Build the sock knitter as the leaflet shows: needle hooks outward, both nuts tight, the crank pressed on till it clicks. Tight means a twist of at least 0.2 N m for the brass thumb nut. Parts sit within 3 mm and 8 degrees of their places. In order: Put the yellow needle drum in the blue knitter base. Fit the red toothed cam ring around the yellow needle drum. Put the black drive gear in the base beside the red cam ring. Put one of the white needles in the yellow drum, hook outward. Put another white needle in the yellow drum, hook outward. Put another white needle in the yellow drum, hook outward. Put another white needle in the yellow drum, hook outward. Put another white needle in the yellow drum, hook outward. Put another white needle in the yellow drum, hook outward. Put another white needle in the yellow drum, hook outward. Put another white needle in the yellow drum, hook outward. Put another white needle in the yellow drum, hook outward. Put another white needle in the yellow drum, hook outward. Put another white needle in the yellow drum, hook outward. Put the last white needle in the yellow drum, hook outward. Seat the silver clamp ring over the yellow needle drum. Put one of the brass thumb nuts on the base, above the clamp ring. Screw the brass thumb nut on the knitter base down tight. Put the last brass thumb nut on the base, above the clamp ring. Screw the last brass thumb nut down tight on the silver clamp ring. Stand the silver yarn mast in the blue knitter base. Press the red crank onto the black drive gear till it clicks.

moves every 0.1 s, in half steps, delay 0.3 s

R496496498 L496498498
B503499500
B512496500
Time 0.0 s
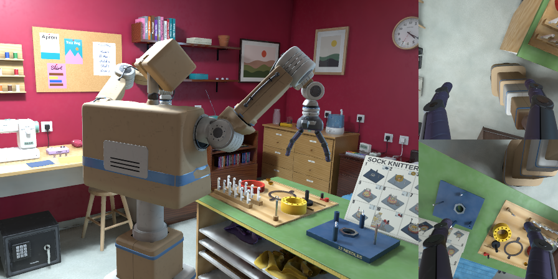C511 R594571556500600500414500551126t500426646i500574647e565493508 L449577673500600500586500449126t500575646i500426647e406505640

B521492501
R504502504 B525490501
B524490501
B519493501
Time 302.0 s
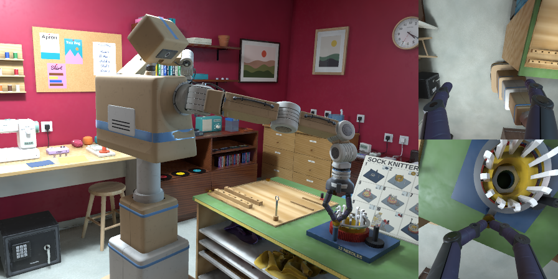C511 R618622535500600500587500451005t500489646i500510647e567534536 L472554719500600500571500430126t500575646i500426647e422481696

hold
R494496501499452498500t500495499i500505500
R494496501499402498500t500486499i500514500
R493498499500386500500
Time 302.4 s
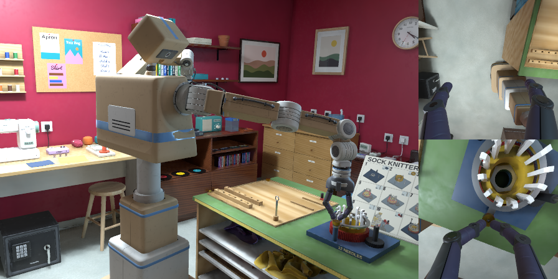C511 R618620535500600500587500450005t500489647i500510646e567533537 L472554719500600500571500430126t500575646i500426647e422481697

R493496499500384500500e500484491
R494496501500384500500
R493496499500386500500
R494496501500384500500
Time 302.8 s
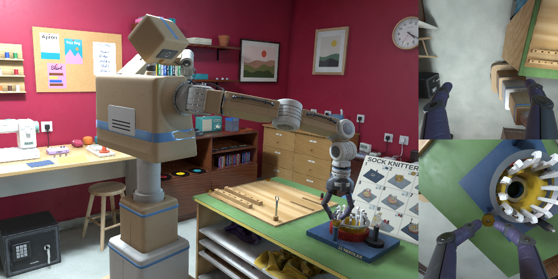C511 R619621535500600500598500518028t500477646i500522646e567530532 L472554718500600500571500430126t500575646i500426647e422481697

R494498501499384498500e501502502
R496496502499384498500
R495496498500384500500
R494496501500384500500e502504508
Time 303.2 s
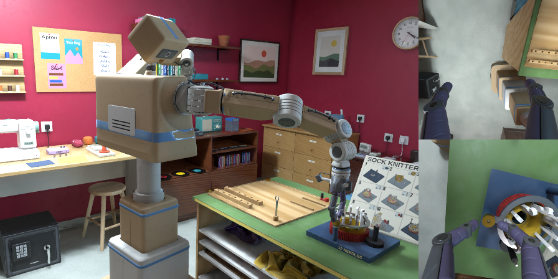C511 R618621535500600500549500587033t500475646i500524646e567528531 L472554719500600500571500430126t500575646i500426647e422481697

R494496501499384498500
R495498498499384498500e502508508
R496496500498384501500
R496498500498384501500e501506515
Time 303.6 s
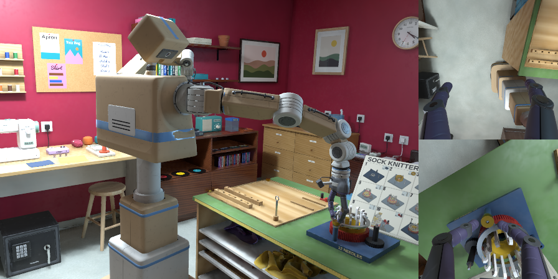C511 R618621535500600500464500593033t500475646i500524646e567527530 L472554719500600500571500430126t500575646i500426647e422481697

R496498502499388498500
R495504498499432498500
R495510498500478500500
R496514500e500522522
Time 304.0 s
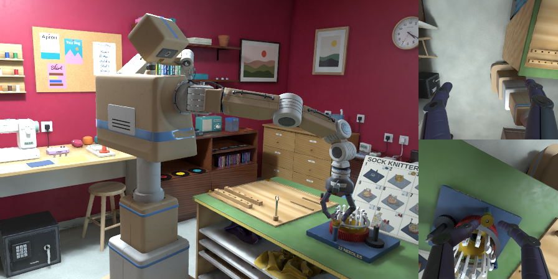C511 R618621535500600500405500532033t500475646i500524646e567528530 L472554719500600500571500430126t500575646i500426647e422482696

R496512502e498522519
R496506500
hold
hold
